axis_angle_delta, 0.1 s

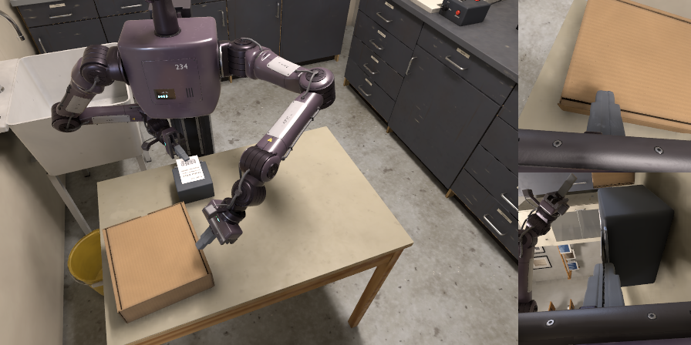R 207 -1 879, 85 52 -7, -6 -3 -100, 0. L 598 64 943, 18 -64 -75, -90 -41 13, 0. Base. Camera 1094 166 1759, -67 7 -74, 11 99 0

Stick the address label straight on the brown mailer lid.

right position: 0.0 0.1 0.6; rotation: -0.31 0.95 0.00 2.3; gripper: 0.0
left position: 0.0 0.0 0.0
base: 0.0 0.0 0.0
